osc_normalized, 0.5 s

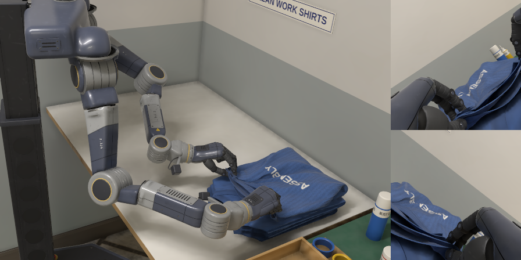R 526 -456 890, 65 24 -72, 68 25 69, 1, tips 17 38 124, 26 54 126, 7 55 127, -10 43 56, -22 42 51. L 484 -258 891, 67 -15 -72, -70 16 -69, 2, tips 18 -38 124, 27 -56 125, 6 -54 125, -10 -43 56, -22 -42 51. Base. Camera -52 -1373 1692, 30 83 -47, 95 -31 7

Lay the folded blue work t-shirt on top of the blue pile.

[-0.018, 0.001, -0.031, 0.000, 0.000, 0.000, 1.00, 0.000, 0.000, 0.000, 0.000, 0.000, 0.000, 0.000, 0.000, 0.000, 0.000, 0.000, 0.000, 0.000, 0.000, 0.000, -0.022, -0.001, -0.034, 0.000, 0.000, 0.000, 1.00, 0.000, 0.000, 0.000, 0.000, 0.000, 0.000, 0.000, 0.000, 0.000, 0.000, 0.000, 0.000, 0.000, 0.000, 0.000, 0.000, 0.000, 0.000]
